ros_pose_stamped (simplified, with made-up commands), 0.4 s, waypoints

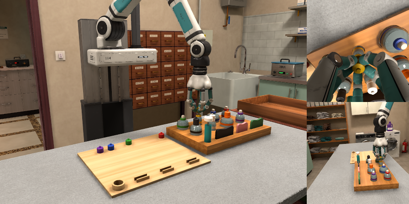R 499 248 107, -1 0 -100, 95 32 -1, 19, tips 0 -15 147, 16 -5 146, 10 15 145, -11 15 147, -16 -5 146. Base. Camera 1358 -375 382, -88 42 -23, 43 90 -1
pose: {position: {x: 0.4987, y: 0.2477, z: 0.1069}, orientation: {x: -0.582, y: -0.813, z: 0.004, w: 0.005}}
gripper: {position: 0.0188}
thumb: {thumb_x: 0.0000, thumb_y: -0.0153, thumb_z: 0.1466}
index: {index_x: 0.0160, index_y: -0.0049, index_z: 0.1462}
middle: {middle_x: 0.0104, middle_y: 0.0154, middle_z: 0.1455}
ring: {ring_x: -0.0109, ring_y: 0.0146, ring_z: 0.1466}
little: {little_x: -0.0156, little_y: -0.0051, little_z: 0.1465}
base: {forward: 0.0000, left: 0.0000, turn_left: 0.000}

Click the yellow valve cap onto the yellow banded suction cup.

pose: {position: {x: 0.4983, y: 0.2471, z: 0.0874}, orientation: {x: -0.586, y: -0.810, z: 0.003, w: -0.001}}
gripper: {position: 0.0043}
thumb: {thumb_x: 0.0000, thumb_y: -0.0059, thumb_z: 0.1422}
index: {index_x: 0.0037, index_y: -0.0012, index_z: 0.1393}
middle: {middle_x: 0.0034, middle_y: 0.0064, middle_z: 0.1405}
ring: {ring_x: -0.0032, ring_y: 0.0038, ring_z: 0.1400}
little: {little_x: -0.0046, little_y: -0.0001, little_z: 0.1405}
base: {forward: -0.0006, left: 0.0001, turn_left: 0.000}
